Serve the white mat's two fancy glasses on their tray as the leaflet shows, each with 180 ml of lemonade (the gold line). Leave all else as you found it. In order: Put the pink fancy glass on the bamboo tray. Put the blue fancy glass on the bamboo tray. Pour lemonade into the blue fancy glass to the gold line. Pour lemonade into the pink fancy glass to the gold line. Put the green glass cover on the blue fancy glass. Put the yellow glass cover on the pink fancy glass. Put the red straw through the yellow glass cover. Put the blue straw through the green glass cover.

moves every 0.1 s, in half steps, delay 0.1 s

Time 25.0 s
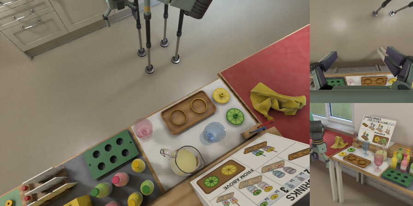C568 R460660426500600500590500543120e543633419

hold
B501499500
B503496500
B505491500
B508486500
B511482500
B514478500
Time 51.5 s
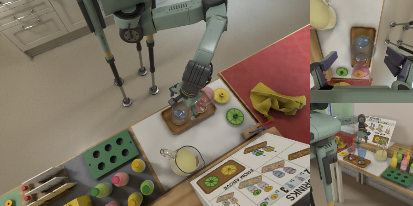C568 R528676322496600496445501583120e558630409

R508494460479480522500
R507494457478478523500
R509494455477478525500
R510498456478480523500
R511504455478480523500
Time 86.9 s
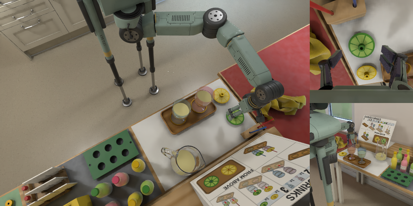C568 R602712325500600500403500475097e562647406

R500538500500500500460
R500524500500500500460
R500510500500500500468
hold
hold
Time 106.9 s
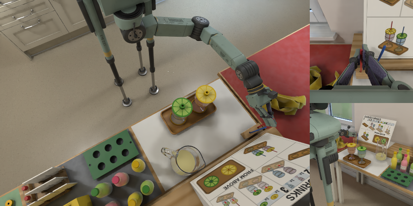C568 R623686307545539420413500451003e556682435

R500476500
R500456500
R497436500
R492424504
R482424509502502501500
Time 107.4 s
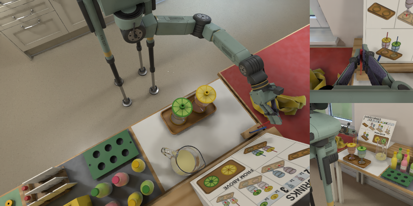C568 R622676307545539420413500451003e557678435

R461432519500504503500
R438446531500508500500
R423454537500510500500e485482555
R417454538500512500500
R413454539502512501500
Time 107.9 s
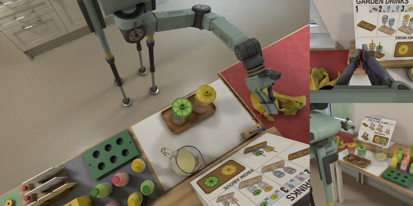C568 R608660314541539417410500456003e556670442

R413456539502512501500
R413456539502512501500
R410456540502512501500
R414456538502510501500
R413456539502510501500
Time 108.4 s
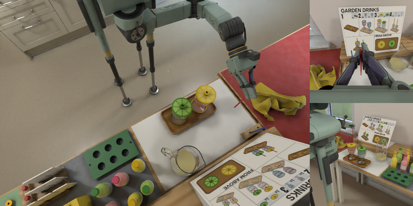C568 R584648325532540414406500465003e551666455

R413456539502512501500
R413456537500512500500
R424460533500510500500
R437468526502508501500
R456478518500506503500
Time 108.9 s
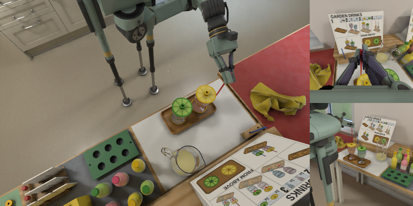C568 R562637334525541412404501473003e546661464

R477488509499504502500
R491494505
R495496503
hold
hold
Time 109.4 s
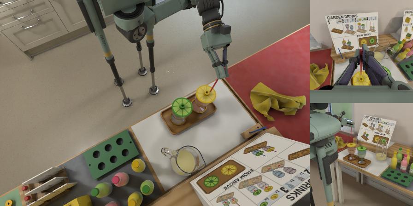C568 R557634336523541412403500475003e545659466

R500500500
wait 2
R498508506
R495520512
R496530515498500499500
R495536512
R498538509
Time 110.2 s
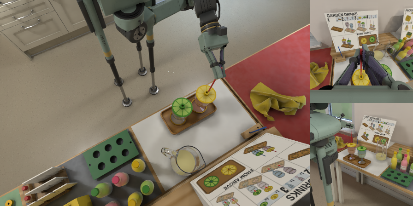C568 R557639339523540411403500475003e543663468

R500538503
R500542500
R498554499e485536508
R500572500e477550512
R500582500e471560513
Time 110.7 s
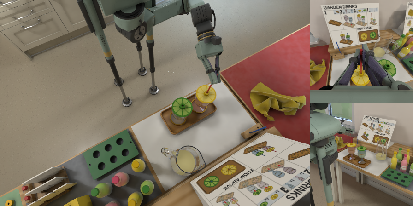C568 R556651339523540411403500475003e540673470

R500580500
R499566502
R499544502
R500530500
R500514500
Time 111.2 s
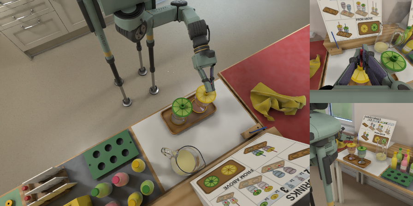C568 R556668339523540411403500475003e532687473

hold
hold
hold
R502500501500500500526
hold
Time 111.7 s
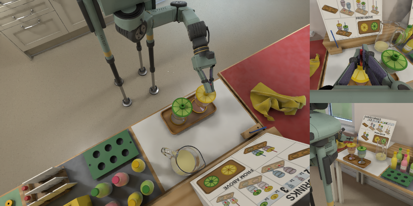C568 R556669339523540411403500475003e532688473

hold
hold
hold
hold
hold
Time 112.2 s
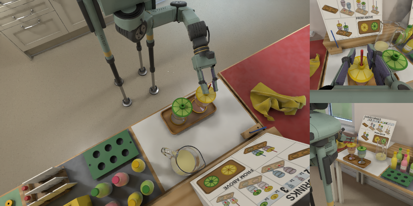C568 R556669339523540411403500475032e532688473

hold
R499494502
R498484506
R497466513
R496444520
R499434520500498500500
R504438514500496500500
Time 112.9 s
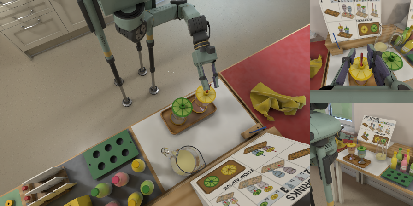C568 R556662342523540411403500475032e533683474

R521454497500492500500
R543470476497486500500
R564492460497482500500
R579516449500484500500
R586536444500486500500
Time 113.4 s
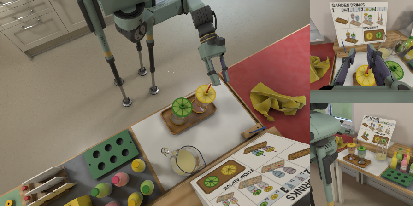C568 R564652339531540414406500466032e540673470

R586550444498488499500e530516455
R582558445498490499500
R580562447498490499500
R577564447498492499500
R576564449500492497500
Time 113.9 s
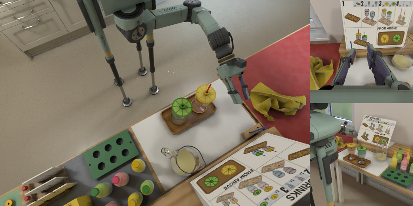C568 R586664325539539417410499457032e548676457

R574562452501492498500
R564556457500494500500
R552544465500494500500
R532530477
R516516490
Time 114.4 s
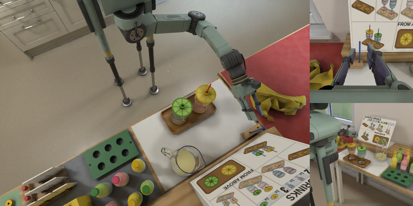C568 R604678313544540419412500452032e552683444

R507508495
hold
R501500498
hold
R500500500
hold
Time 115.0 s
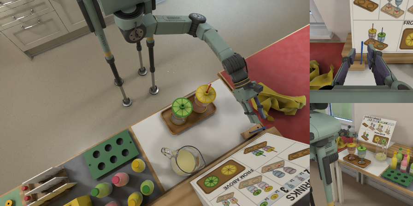C568 R606680311545539420413500451032e553684442

hold
R504504495500500500497
R507506488e505498491
R512512473e509498476
R518518463e511498468
R522522458
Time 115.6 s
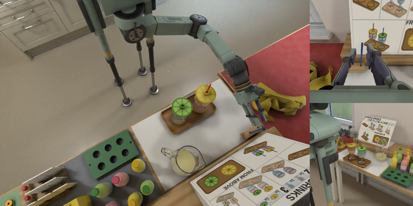C568 R608682307545539420413500451029e554684440

R520520460498498499500
R514514470
R508508484
R504504493
hold
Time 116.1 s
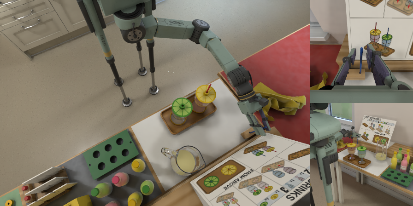C568 R612686299545539420413500451029e556684432

hold
hold
R500500500500500500471
hold
hold
hold
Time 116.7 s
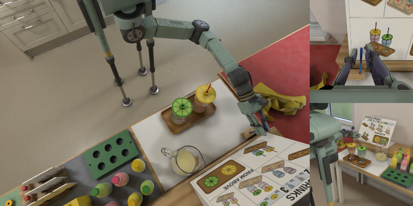C568 R612686299546539420413500451018e556685431

hold
hold
hold
hold
R498498499
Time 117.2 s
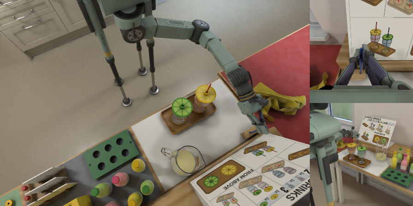C568 R612686299546539420413500450004e556685431

R498488499
R498474499
R498454499
R497434500
R490424502499502502500e512450505
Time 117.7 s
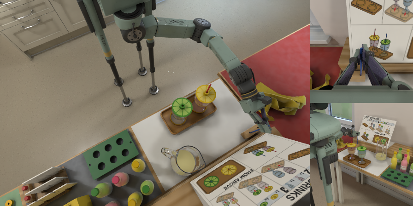C568 R612680299546539420413501450003e557682431

R478424505499506502500e510450510
R454436514499512502500
R429450519500518500500
R414458522498520499500
R407460524498522499500
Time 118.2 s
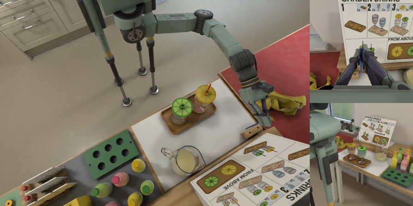C568 R600662302538538416409500459003e558672435

R403460526499524502500
R400458526499524502500
R401462525499522502500
R403462523498522499500
R401462525498522499500
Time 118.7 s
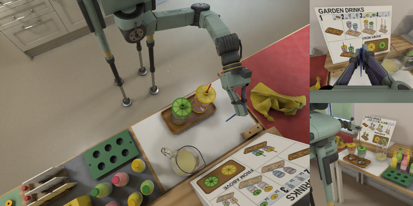C568 R574652309520537409403499478003e556669445

R400462526500522500500
R400462526499520502500
R401462525497520500500
R403462523497520500500
R406464523500520500500e499480507
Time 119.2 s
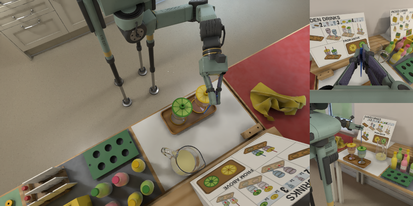C568 R548642316504535407400500496003e554667450

R414468522500518500500e499476504
R428472518497514500500
R451480512497510500500
R472488505500508500500
R487494503
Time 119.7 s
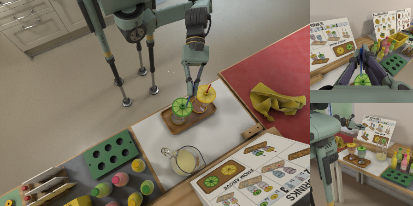C568 R529635320492535407400500508003e553662451

R494498501
R497498500
hold
hold
R500500500
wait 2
R499510507
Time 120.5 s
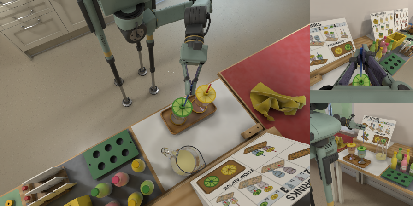C568 R528634321491535407400500510003e554662451

R500520513
R500530516502500501500
R501538514503500500500
R501538508
R500536503
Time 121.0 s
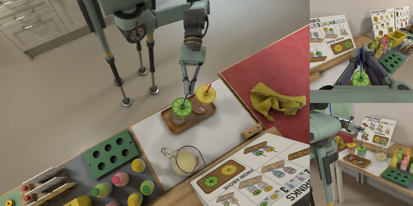C568 R528640323491536407400500509003e552667454

R502544501
R500556500
R500570500
R500582500
R500580500
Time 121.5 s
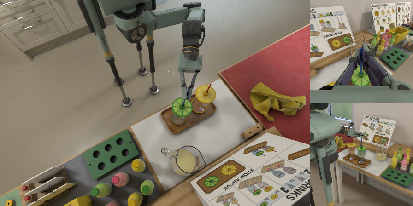C568 R528653324491536407400500509003e548678457

R500564500
R499544502503500500500
R499530502
R500514500
R500504500
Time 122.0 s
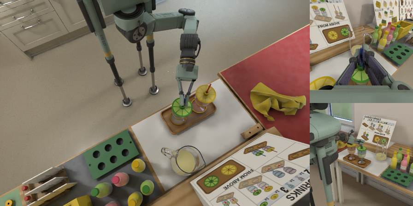C568 R528669324491536407400500510003e541690460

hold
hold
R500500500500500500540
R500500500500500500540
R500500500500500500540
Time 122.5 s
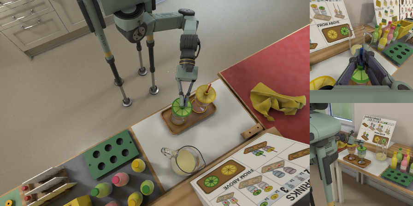C568 R528669324491536407400500510004e541690460

R500500500500500500540
R500500500500500500540
R500500500500500500535
hold
hold
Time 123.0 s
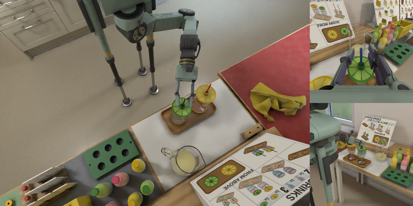C568 R528669324491536407400500510043e541690460

hold
hold
R500494503
R502486507
R503470515
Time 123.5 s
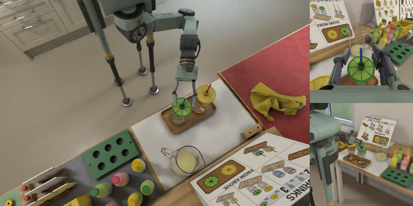C568 R528669324491536407400500510060e541690460

R502450525
R503428534
R505412541
R505410541
R503420534
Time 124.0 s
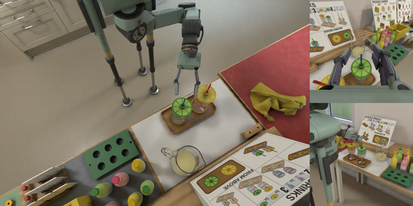C568 R529654331491537407400500509060e543681464

R502436525
R502458517
R500478510
R500492503
hold
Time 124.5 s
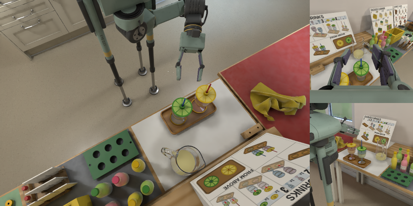C568 R529640338491537407400500510060e543672466

hold
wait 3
R501502498
hold
hold
hold
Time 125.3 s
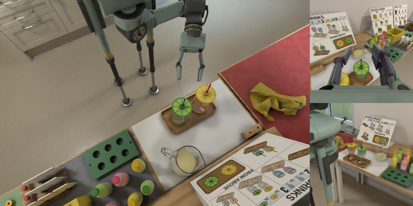C568 R529640338491536407400500510060e544672466

hold
hold
hold
hold
hold
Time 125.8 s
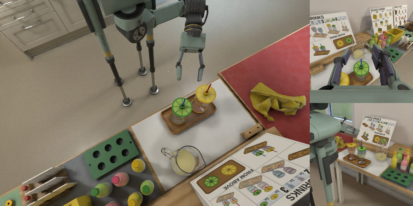C568 R529640338491536407400500510060e544672466

hold
hold
hold
hold
hold
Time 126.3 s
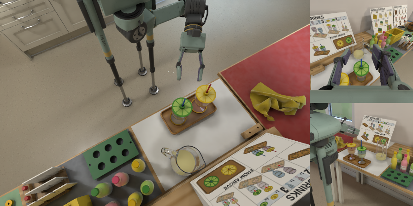C568 R529640338491536407400500510060e544672466

done
